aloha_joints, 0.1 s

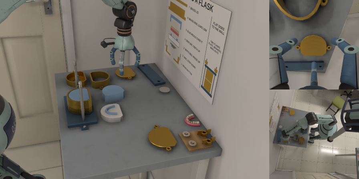R joints -28 49 79 -5 46 -36, 509 283 43, 0 0 -100, 39 92 0, 102, tips 0 -59 147, 51 30 147, -51 29 147. Torso joints 280. Base. Camera 245 -788 605, 24 82 -53, 96 -27 3
[-0.486, 0.847, 1.378, -0.079, 0.801, -0.634, 0.72, 0.000, -0.059, 0.147, 0.051, 0.030, 0.147, -0.051, 0.029, 0.147, 0.280, 0.000, 0.000, 0.000]

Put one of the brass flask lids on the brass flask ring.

[-0.484, 0.858, 1.383, -0.086, 0.780, -0.630, 0.66, 0.000, -0.053, 0.147, 0.048, 0.028, 0.147, -0.047, 0.027, 0.147, 0.280, 0.000, 0.000, 0.000]
